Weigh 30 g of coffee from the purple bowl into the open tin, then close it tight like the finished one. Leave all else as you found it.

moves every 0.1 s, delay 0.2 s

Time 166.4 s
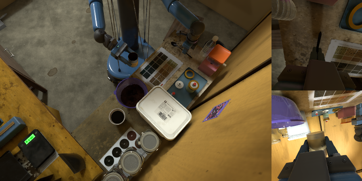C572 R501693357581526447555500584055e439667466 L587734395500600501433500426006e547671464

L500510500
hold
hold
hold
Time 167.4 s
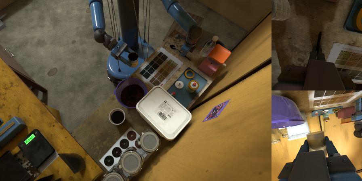C572 R501693357581526447555500584055e439667466 L587738395500600500433500426022e547671463

L500499500
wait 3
R511506499500498500500 L500490500500500500526
R522512498500496500500 L500479499
R532518496500494500500 L498475492
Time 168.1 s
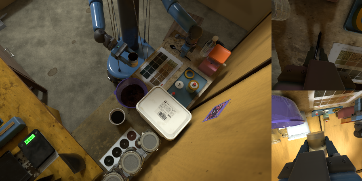C572 R501694357581526447555500584055e438667465 L587737395500600500433500426022e547671464

R538522496500493500500 L496477483
R541523496500493500500 L494484472500501500500
R542523495500493500500 L492490464500502501500
R542524495500492500500 L490492457500502501500
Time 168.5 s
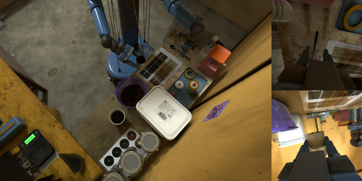C572 R519703355586526456546500589054e438670453 L585726388500600500432500426048e549671459

R541524496500492500500 L489492452500502500500
R540523496500493501500 L489491451500502500500
R538522496500493501500 L489491451
R531517497500494500500 L488491451499502500500
